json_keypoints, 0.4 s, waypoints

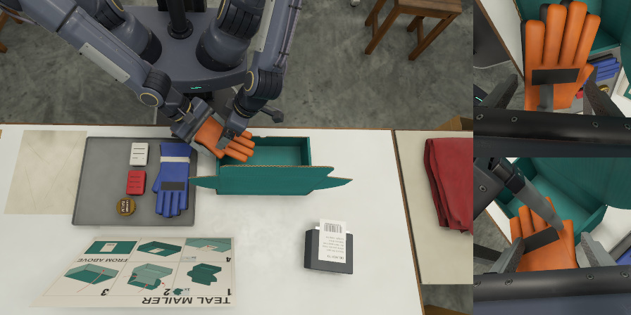R 407 135 959, 29 62 -73, 77 -60 -21, 83. L 381 166 963, 12 -37 -92, 93 -27 23, 99. Base. Camera 715 173 1741, -31 3 -95, 0 100 3
{"right": {"points": [373.0, 60.6, 1046.3, 367.9, 166.3, 969.9, 447.1, 104.6, 948.3]}, "left": {"points": [366.5, 210.4, 1073.4, 436.5, 149.6, 976.8, 325.7, 181.6, 949.2]}, "base": [0.0, 0.0, 0.000]}

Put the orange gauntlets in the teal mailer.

{"right": {"points": [408.4, 142.6, 1046.0, 384.6, 246.6, 971.7, 471.5, 202.5, 949.4]}, "left": {"points": [388.1, 281.9, 1072.4, 463.1, 237.0, 971.9, 349.2, 243.2, 951.0]}, "base": [0.2, 0.1, 0.000]}
